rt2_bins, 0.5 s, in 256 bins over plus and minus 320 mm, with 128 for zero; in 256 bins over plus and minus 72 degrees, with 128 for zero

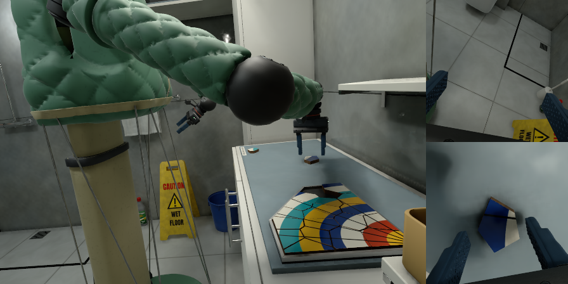R 678 48 50, 0 0 -100, -96 29 0, 65. L 64 433 122, -82 -14 -55, -29 94 20, 110. Camera 515 -878 305, -20 96 -20, 98 18 -11

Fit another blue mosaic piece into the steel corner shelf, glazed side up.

0 128 127 121 128 128 127 113 128 128 128 128 128 128 0
